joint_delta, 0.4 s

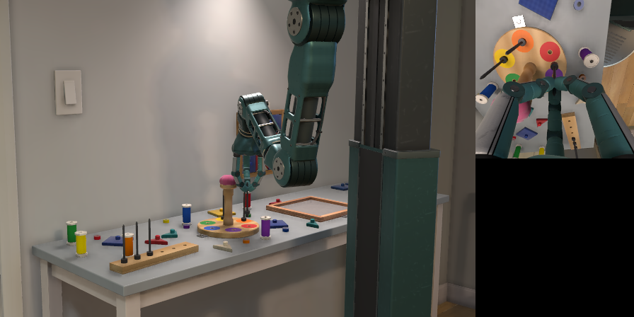R joints 81 7 120 -12 -90 -164, 116 -371 137, 1 1 -100, 19 98 1, 0, tips 0 -8 152, 6 3 152, -8 5 152. Torso joints 696. Base. Camera 650 1326 481, -28 -95 -15, -96 28 1

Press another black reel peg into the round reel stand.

R517506440494555513501t500509495i487493491m513492492 B500500500
